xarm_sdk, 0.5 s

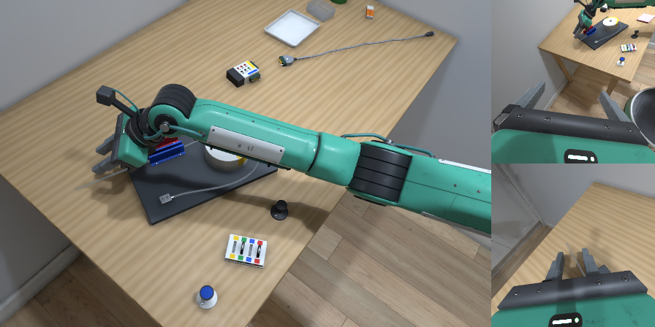R 850 48 81, 50 52 -69, 72 -69 1, 36. L 533 403 279, 58 -51 -63, -80 -48 -36, 110. Camera 387 200 705, 34 -46 -82, -73 -68 8
right.set_servo_cartesian([849.7, 48.1, 80.7, 179.2, -46.4, 47.0])
right.set_gripper_position(276)
left.set_servo_cartesian([532.9, 403.2, 279.0, -150.6, -43.3, -80.4])
left.set_gripper_position(850)

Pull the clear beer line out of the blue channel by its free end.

right.set_servo_cartesian([860.0, 69.7, 28.4, 179.2, -46.4, 47.1])
left.set_servo_cartesian([533.1, 403.7, 278.6, -150.5, -43.3, -80.4])
